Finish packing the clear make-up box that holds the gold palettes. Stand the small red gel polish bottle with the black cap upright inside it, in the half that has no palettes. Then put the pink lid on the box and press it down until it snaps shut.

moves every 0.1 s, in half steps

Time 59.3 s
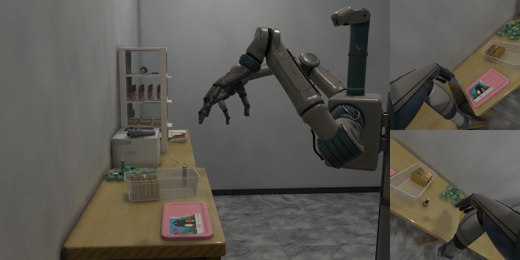C509 R520556664500600500400500500093t515490622i521603619m504605623r487605619l472601598e625498696 L523529530499600501600501500093t515510622i521397619m504395623r487394619l472398598e592547493

Lt500499500i500501500m500501500r500501500l500501500
R501500508500502500500 L497504510500502500500t500488500i500511503m500512500r500512500l500508504
R503500520500504500500 L492512524500504500500r500512500
R505500540500510500500 L487524545500506502500t500489500m500511500r500511500
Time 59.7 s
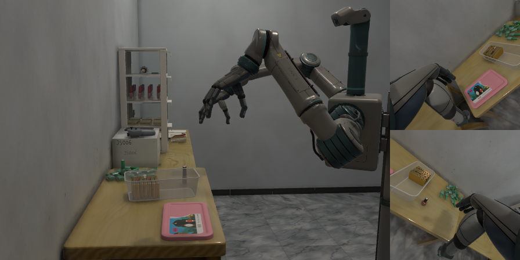C509 R520556667500600500400500503093t515490622i521603619m504605623r487605619l472601598e626498697 L522531533499600501600501498079t515499622i521406622m504406623r488406620l472405602e592547493

R510500561500514500500 L480534567500510502500t500488500i500509502m500512500r500510500l500505502
R513500577500518500500 L475542583502514502500t500489500i500511501m500512500r500511500l500506502
R514500587500520500500 L472546590502516502500t500491500i500514501m500512500r500510500
R514500593500522500500 L472550594502516502500t500494500m500505500r500509500l501504502
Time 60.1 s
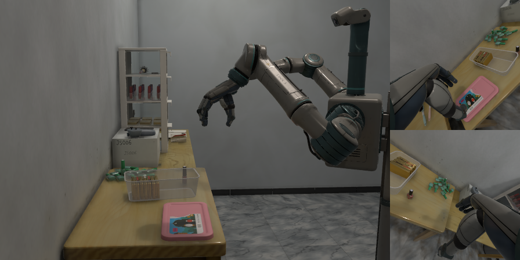C509 R523556682499600500401499515093t515490622i521603619m504605623r487605619l472601598e631498702 L517539549498600501599502489056t515488622i521418623m504418623r488417620l472411604e589545494

R516500593500522500500 L472550596502516504500t500495500i500503500m500505500r500504500l500503501
R514500589500520500500 L472548594502514504500t500495500i500501500r500503500l500505502
R513498581502518500500 L472548594502514504500t500501500i500497500m500501500l500508502
R510500563502514500500e512498505 L470550594502516502500t500495498i500505499m500504499
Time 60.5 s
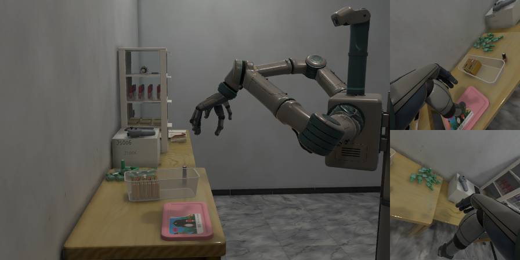C509 R526556701499600500405499530093t515490622i521603619m504605623r487605619l472601598e636500706 L511549569496600502597504478046t515483622i521421623m504423623r488421620l472417606e582540498

R507500543500510500500 L470550594502516502500t500499500i500501500m500501500l500502500
R503500522500506500500 L470548594502516504500t500501500i500498500l500501500
L470548594502516504500t501489499i500504500m500502500
R500500502 L472548594504516504500t500499500i500501500m500499500l501503501
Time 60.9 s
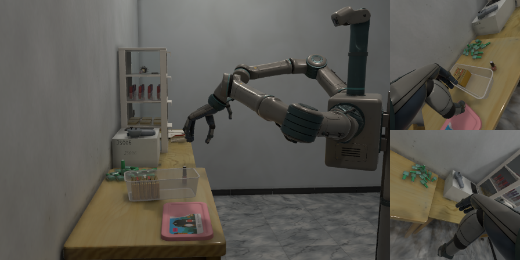C509 R527556707499600500406499535093t515490622i521603619m504605623r487605619l472601598e637500706 L503561593495600502593506465038t516478622i521424623m504425623r488422620l472420607e571534506

R500500500 L470548594504514504500t500501500
L470548594502514504500l500501500e448492559
L470548594502514504500l499499500
L470550594502516504500
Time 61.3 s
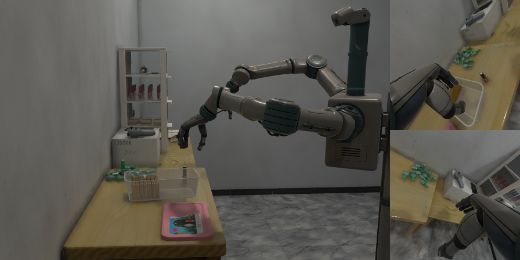C509 R527556707499600500406499534093t515490622i521603619m504605623r487605619l472601598e637500706 L496572614493600504589508454043t515481622i521423623m504423623r488422620l472421607e560531518

L470548594502516504500l500499500
L470546590502514502500
L472544586502514502500
L477536571504510504500
